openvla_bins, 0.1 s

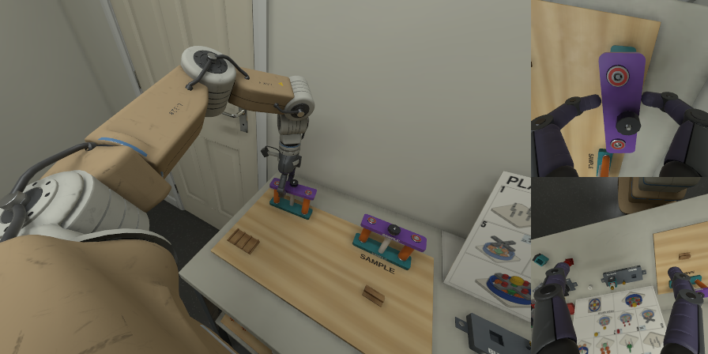R 388 218 111, 0 78 62, -67 -46 58, 126, tips 0 -74 146, 0 74 147. L 68 40 683, 1 78 63, 38 -58 72, 47, tips 0 34 131, 0 -29 130. Base. Head 48 39. Camera 549, 0 -78 -63

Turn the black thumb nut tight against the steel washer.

128 128 128 128 128 128 255 128 128 128 128 128 128 128 128 128 128 128 128 105 128 127 127 128 129 128 128 128 128 128 128
